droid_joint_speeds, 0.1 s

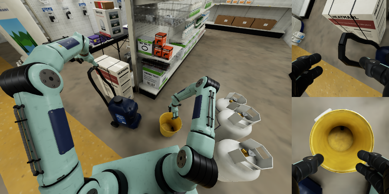R joints 30 60 4 92 -65 33 -171, 563 -437 425, -1 -5 -100, -100 -8 1, 70, tips 0 -47 177, 15 45 178, -15 45 178. L joints -16 40 -13 61 -55 57 69, 861 284 978, 61 26 -75, -27 -81 -51, 79, tips 0 52 176, 15 -50 178, -15 -50 178. Torso joints 301. Camera 47 -17 1385, 65 -15 -74, -22 -98 0

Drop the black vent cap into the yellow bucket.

done
